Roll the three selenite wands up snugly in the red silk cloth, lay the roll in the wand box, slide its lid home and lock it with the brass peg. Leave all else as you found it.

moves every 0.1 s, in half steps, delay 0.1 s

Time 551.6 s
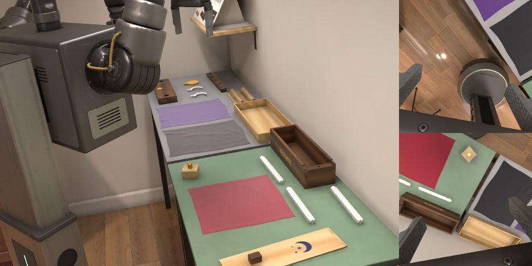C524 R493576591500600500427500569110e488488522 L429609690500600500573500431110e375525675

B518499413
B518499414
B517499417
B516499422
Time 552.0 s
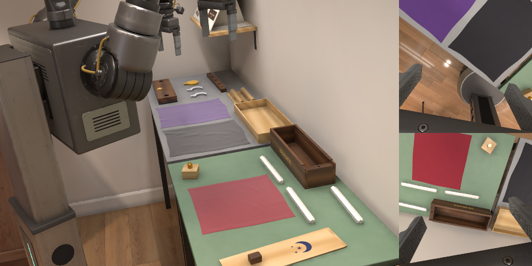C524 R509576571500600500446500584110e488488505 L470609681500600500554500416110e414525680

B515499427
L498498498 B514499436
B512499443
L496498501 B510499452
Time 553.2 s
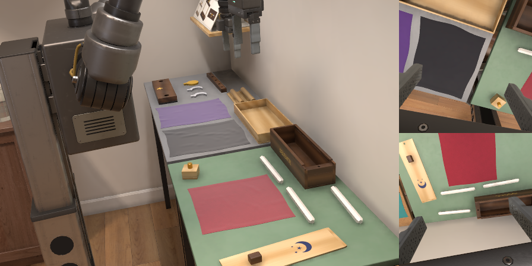C524 R521576540500600500474500596110e482488485 L518609657500600500526500403110e459525674

hold
R506514497500506500460e517508495 L502508489500508500460
R510530496500516500460e541522489 L502520477500516500460
R519560495500532500460e576544483 L506540454500534500460
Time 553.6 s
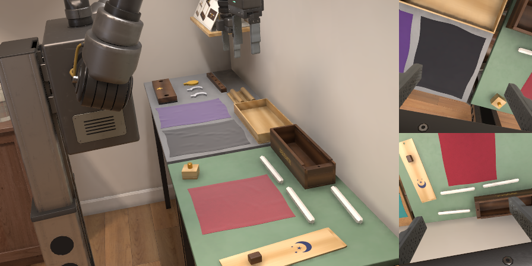C524 R522577540500600500476500597110e485489485 L518609656500600500523500403100e460526674

R531586491500546500500e600564481 L513558433500548500460
R540610487500556500460e604572488 L517578410500566500460
R544622484500562500460 L521588397500574500470
R542626487500566500472e593586498 L519594389500580500500
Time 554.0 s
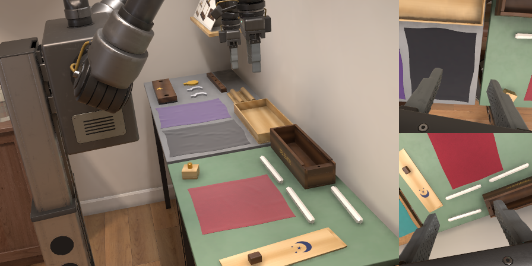C524 R528594538500600500507500600059e504502483 L520622643500600500489500401046e470531668

R538626485500568500500e592598494 L517594387500582500500
R540628487502568500500e592612490 L515596388500582500500
R542626487502566498500e576608495 L518594389498580500500e573562429
R544628486500568498500e572618494 L519596389498580498500e569574427
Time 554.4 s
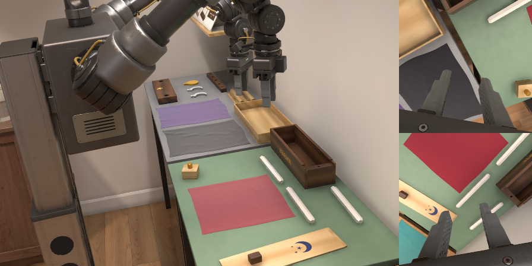C524 R536619536499600500550500587038e521523482 L523640621500600501439500421037e485541654

R542626487500568498500e560618496 L518594391498580498500
R541626489500566500500 L514584402500572498500
R540626487500566498500 L512572415500562500500
R540626487500566498500 L510550439500544500500
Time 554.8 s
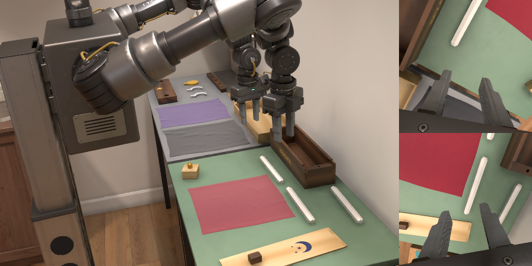C524 R544644533499600500583501556038e532545482 L527657601500600500408500461037e495553638

R538626487502562498500 L506532462500530498500
R531622491502546498500 L503514481500514498500
R519608495502530498500e513598504
R508578499e507576503 L500500500
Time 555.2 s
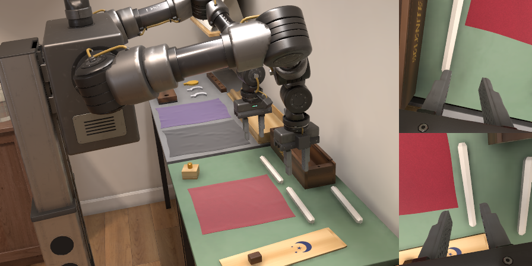C524 R551668530500600500597501522038e536564483 L528663594500600500402500478037e498556633

R502550502
R500522502
R500508502500500500500
hold
